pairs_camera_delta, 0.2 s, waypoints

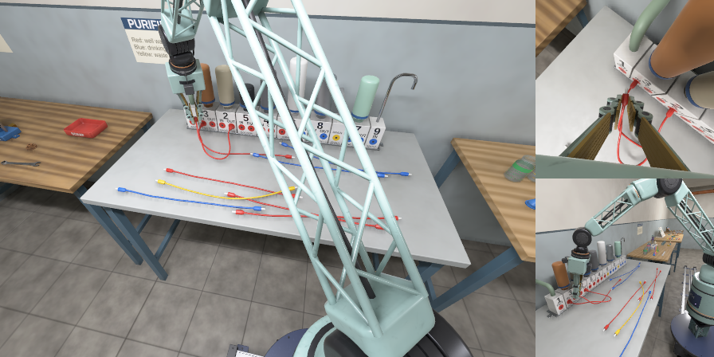R -315 -267 1020, -9 51 86, 94 -23 24, 15. Base. Head -24 45. Camera 651, 0 -71 -70

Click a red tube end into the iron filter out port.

position x=+15 y=+5 z=-2 rotation rx=+0.0 ry=+9.9 rz=+9.1 grip=-15 | base forward=+0 left=+0 turn_left=+0.0
